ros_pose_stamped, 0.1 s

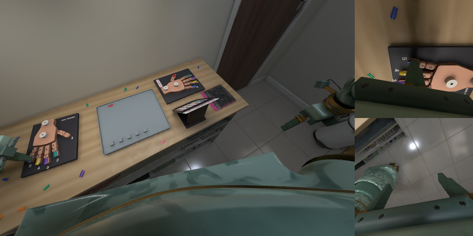R 235 -524 131, 0 0 -100, 0 -100 0, 110. L 355 576 42, 0 0 -100, 100 -7 0, 0. Base. Camera 132 -16 549, 48 -10 -87, -21 -98 0
right_pose: {position: {x: 0.2351, y: -0.5241, z: 0.1314}, orientation: {x: -1.000, y: 0.000, z: 0.000, w: 0.001}}
right_gripper: {position: 0.1100}
left_pose: {position: {x: 0.3551, y: 0.5763, z: 0.0418}, orientation: {x: -0.733, y: -0.680, z: -0.003, w: 0.000}}
left_gripper: {position: 0.0000}
base: {forward: 0.0000, left: 0.0000, turn_left: 0.000}

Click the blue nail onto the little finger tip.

right_pose: {position: {x: 0.2362, y: -0.5228, z: 0.1321}, orientation: {x: -1.000, y: 0.000, z: 0.000, w: 0.001}}
left_pose: {position: {x: 0.3545, y: 0.5763, z: 0.0275}, orientation: {x: -0.733, y: -0.680, z: 0.000, w: 0.001}}
base: {forward: -0.0001, left: 0.0001, turn_left: 0.000}
